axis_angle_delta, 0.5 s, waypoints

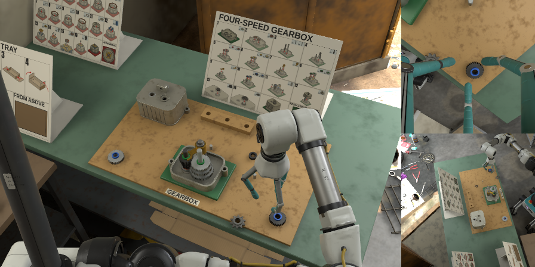R 381 -471 84, 0 0 -100, -22 -98 0, 55, tips 0 -34 199, 29 17 199, -29 17 199. Base. Camera -278 -378 1157, 64 7 -77, 3 -100 -7

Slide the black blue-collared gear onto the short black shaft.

position: -2.4 -2.6 -3.0; rotation: -0.06 -0.02 -1.00 6.6; gripper: 5.5; thumb: 0.0 0.0 0.0; index: 0.0 0.0 0.0; middle: -0.1 0.0 0.0
base: 0.0 0.0 0.0
